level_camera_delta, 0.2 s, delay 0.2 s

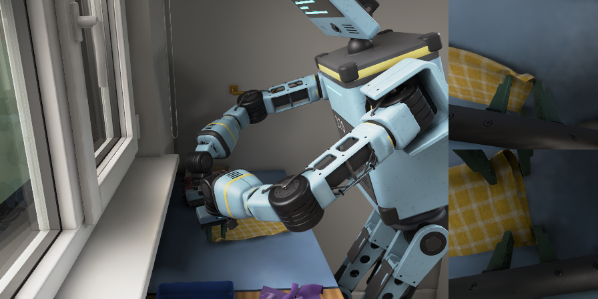R -69 640 1232, 12 98 -17, -95 7 -30, 32. L -42 637 1144, -5 94 35, -95 6 -30, 34. Base. Camera 1416, -1 30 95, 100 3 0

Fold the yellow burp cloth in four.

R500504500 L500506500500500500501
